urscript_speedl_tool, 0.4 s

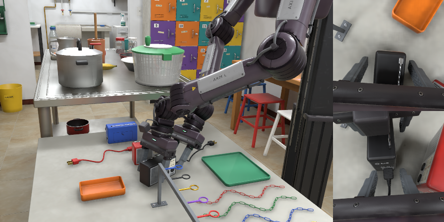R 39 488 914, -45 76 -46, -71 0 70, 44. L -34 483 831, -23 95 -22, -71 0 70, 80. Base. Camera 515, 1 32 95, 100 -3 0

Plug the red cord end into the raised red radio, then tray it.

speedl(in_tool([-0.014, 0.002, -0.113, 0.02, 0.00, 0.02]), a=5) # right
rq_move(153) # right
speedl(in_tool([0.010, 0.005, -0.120, -0.02, 0.01, 0.00]), a=5) # left
rq_move(70) # left
set_base([0.000, 0.000, 0.000])
